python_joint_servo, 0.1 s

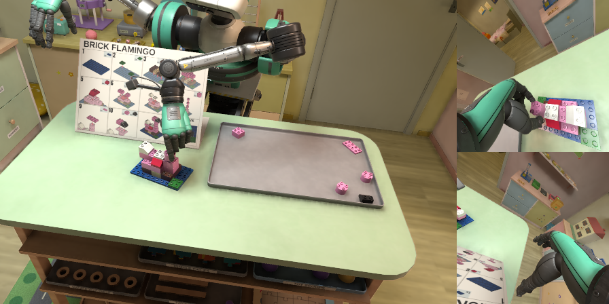R joints 18 115 30 102 108 -78 24, 497 -360 1106, 0 0 -100, 100 0 0, 96, tips 15 -12 123, 21 106 124, 4 106 125, -13 107 122, -28 104 102. L joints 135 14 -115 86 82 -80 100, 621 31 891, -1 1 -100, -87 -49 0, 22, tips 16 -20 124, 15 -69 126, 7 -45 63, -10 -42 56, -22 -42 51. Torso joints 123. Base. Camera 1286 357 1499, -75 -18 -63, -29 95 7
right.servo_j([0.317, 2.000, 0.525, 1.789, 1.881, -1.364, 0.421])
right.gripper.move(0.096)
right.move_thumb(0.015, -0.012, 0.123)
right.move_index(0.021, 0.106, 0.124)
right.move_middle(0.004, 0.106, 0.125)
right.move_ring(-0.013, 0.107, 0.122)
right.move_little(-0.028, 0.104, 0.102)
left.servo_j([2.350, 0.244, -2.008, 1.502, 1.423, -1.401, 1.737])
left.gripper.move(0.022)
left.move_thumb(0.016, -0.020, 0.124)
left.move_index(0.015, -0.069, 0.126)
left.move_middle(0.007, -0.045, 0.063)
left.move_ring(-0.010, -0.042, 0.056)
left.move_little(-0.022, -0.042, 0.051)
torso.move(0.123)
base.move(0.000, 0.000, 0.000)

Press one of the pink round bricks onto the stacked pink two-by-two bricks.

right.servo_j([0.318, 1.999, 0.524, 1.790, 1.880, -1.364, 0.421])
left.servo_j([2.383, 0.243, -1.998, 1.489, 1.455, -1.417, 1.708])
left.gripper.move(0.025)
left.move_thumb(0.016, -0.018, 0.124)
left.move_index(0.015, -0.074, 0.126)
left.move_middle(0.007, -0.045, 0.069)
left.move_ring(-0.010, -0.040, 0.061)
left.move_little(-0.021, -0.040, 0.056)
